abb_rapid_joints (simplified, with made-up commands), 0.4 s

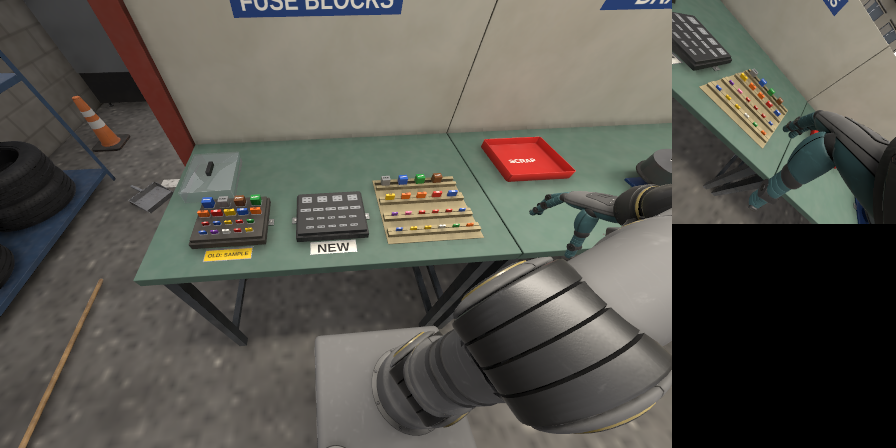R joints 62 -10 -8 107 35 73 -78, 260 -273 237, 0 0 -100, 100 0 0, 81, tips 13 -10 103, 20 89 104, 5 90 105. Torso joints 508. Base. Camera 14 152 609, 62 -5 -78, -8 -100 0
MoveAbsJ [62.3,-10.1,-8.3,106.8,35.0,72.7,-78.1], v10, fine, tool0;
g_MoveTo 80.6;
Set_thumb [12.7,-10.3,103.3];
Set_index [19.9,88.6,104.4];
Set_middle [5.3,89.6,105.3];
Set_torso [507.6];
Set_base [0.0,0.0,0.0];

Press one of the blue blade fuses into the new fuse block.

MoveAbsJ [59.1,-14.8,-3.5,111.5,35.2,67.8,-71.7], v100, fine, tool0;
g_MoveTo 55.0;
Set_thumb [12.8,6.8,104.4];
Set_index [19.8,68.7,105.4];
Set_middle [5.3,72.3,105.3];
Set_base [0.1,0.2,0.0];
